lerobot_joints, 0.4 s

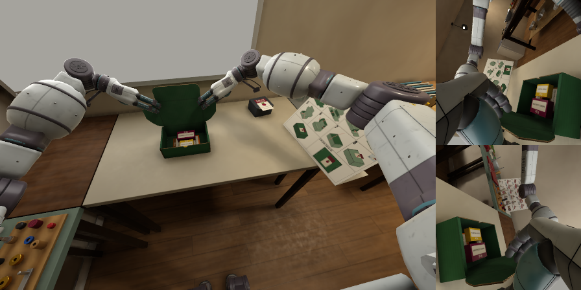R joints 97 42 -81 79 137 -62 -117, 792 -78 200, 36 50 -79, -61 76 20, 60, tips 21 17 153, 29 98 155, 6 98 155. L joints 78 41 -44 75 117 -86 -113, 792 200 207, 35 -49 -79, 62 76 -20, 59, tips 21 -18 153, 30 -98 155, 6 -98 155. Torso joints 503. Base. Head -10 50. Camera 177 -13 617, 63 -11 -77, -17 -98 0
{"right_j1.pos": 97.1, "right_j2.pos": 41.8, "right_j3.pos": -81.2, "right_j4.pos": 79.2, "right_j5.pos": 136.6, "right_j6.pos": -62.3, "right_j7.pos": -116.6, "right_grip.pos": 50, "right_thumb_x.pos": 21.4, "right_thumb_y.pos": 17.4, "right_thumb_z.pos": 153.4, "right_index_x.pos": 29.5, "right_index_y.pos": 97.7, "right_index_z.pos": 154.9, "right_middle_x.pos": 5.7, "right_middle_y.pos": 98.0, "right_middle_z.pos": 154.6, "left_j1.pos": 77.6, "left_j2.pos": 41.1, "left_j3.pos": -44.2, "left_j4.pos": 74.7, "left_j5.pos": 116.7, "left_j6.pos": -85.6, "left_j7.pos": -112.6, "left_grip.pos": 50, "left_thumb_x.pos": 21.3, "left_thumb_y.pos": -18.3, "left_thumb_z.pos": 153.3, "left_index_x.pos": 30.2, "left_index_y.pos": -97.9, "left_index_z.pos": 155.0, "left_middle_x.pos": 5.7, "left_middle_y.pos": -98.1, "left_middle_z.pos": 154.9, "t1.pos": 503.0, "forward.pos": 0.0, "left.pos": 0.0, "turn_left.pos": 0.0, "pan.pos": -10.0, "tilt.pos": 50.1}

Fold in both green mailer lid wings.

{"right_j1.pos": 99.6, "right_j2.pos": 47.6, "right_j3.pos": -86.9, "right_j4.pos": 92.9, "right_j5.pos": 127.1, "right_j6.pos": -39.5, "right_j7.pos": -95.2, "right_grip.pos": 42, "right_thumb_x.pos": 21.5, "right_thumb_y.pos": 18.6, "right_thumb_z.pos": 153.4, "right_index_x.pos": 29.4, "right_index_y.pos": 87.4, "right_index_z.pos": 155.0, "right_middle_x.pos": 5.7, "right_middle_y.pos": 89.7, "right_middle_z.pos": 154.7, "left_j1.pos": 72.2, "left_j2.pos": 48.3, "left_j3.pos": -44.1, "left_j4.pos": 89.3, "left_j5.pos": 110.3, "left_j6.pos": -65.4, "left_j7.pos": -94.5, "left_grip.pos": 38, "left_thumb_x.pos": 21.1, "left_thumb_y.pos": -21.6, "left_thumb_z.pos": 153.4, "left_index_x.pos": 30.2, "left_index_y.pos": -81.7, "left_index_z.pos": 155.0, "left_middle_x.pos": 5.8, "left_middle_y.pos": -93.4, "left_middle_z.pos": 155.0, "t1.pos": 503.3, "forward.pos": 0.1, "left.pos": -0.2, "turn_left.pos": 0.0, "pan.pos": -10.0, "tilt.pos": 50.1}
